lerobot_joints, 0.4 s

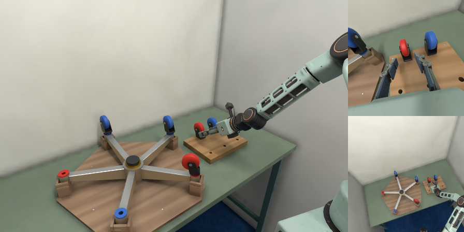R joints 39 61 41 111 -4 -26 137, 684 28 87, 76 25 -60, 31 -95 -1, 58. Torso joints 356. Base. Camera -143 488 647, 84 -29 -46, -32 -95 1
{"j1.pos": 39.0, "j2.pos": 60.7, "j3.pos": 40.9, "j4.pos": 111.3, "j5.pos": -4.0, "j6.pos": -26.2, "j7.pos": 136.8, "grip.pos": 42, "t1.pos": 356.2, "forward.pos": 0.0, "left.pos": 0.0, "turn_left.pos": 0.0}

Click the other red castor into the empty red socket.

{"j1.pos": 37.8, "j2.pos": 61.4, "j3.pos": 40.3, "j4.pos": 110.2, "j5.pos": -3.0, "j6.pos": -26.6, "j7.pos": 136.6, "grip.pos": 42, "t1.pos": 356.2, "forward.pos": 0.0, "left.pos": 0.0, "turn_left.pos": 0.0}
